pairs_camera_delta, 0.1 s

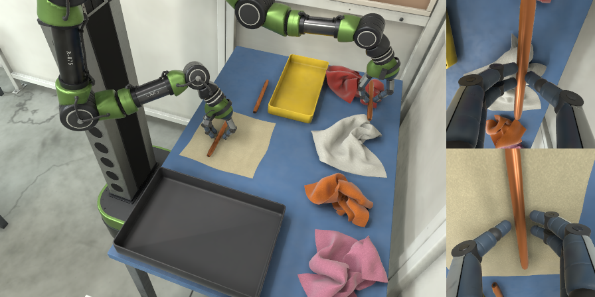R -13 -49 1200, 0 66 75, -93 -27 24, 25, tips 0 -21 145, 12 20 146, -12 21 147. L 477 -165 1150, 0 66 75, 95 23 -20, 8, tips 0 14 145, 12 -12 146, -12 -11 146. Base. Camera 892, 0 -66 -75

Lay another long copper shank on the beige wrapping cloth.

R: position x=+0 y=-14 z=-15 grip=+1 thumb thumb_x=+0 thumb_y=+0 thumb_z=+0 index index_x=+0 index_y=+1 index_z=+1 middle middle_x=+0 middle_y=+0 middle_z=+1 | L: position x=+0 y=-1 z=-1 grip=-8 thumb thumb_x=+0 thumb_y=-21 thumb_z=-11 index index_x=+0 index_y=+13 index_z=-5 middle middle_x=+0 middle_y=+17 middle_z=-8 | base forward=+0 left=+0 turn_left=+0.0
